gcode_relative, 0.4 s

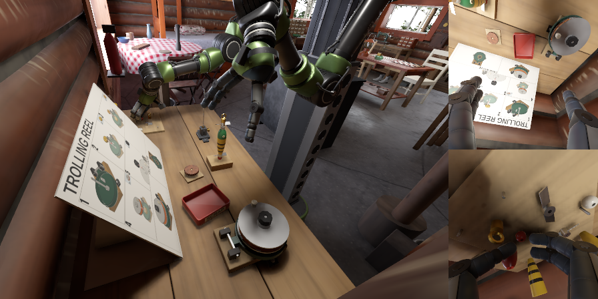R 672 -318 861, 44 -16 -88, 63 76 17, 18, tips 0 -18 129, 12 17 131, -12 17 131. L 598 250 1122, 42 -1 -91, -3 100 -2, 126, tips 0 75 145, 12 -74 147, -12 -74 147. Base. Camera 830 558 1318, -49 -64 -59, -83 55 9

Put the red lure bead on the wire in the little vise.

T1 G91 G1 X0.1 Y0.1 Z-5.8 A0.0 B0.0 C0.0 S17.9
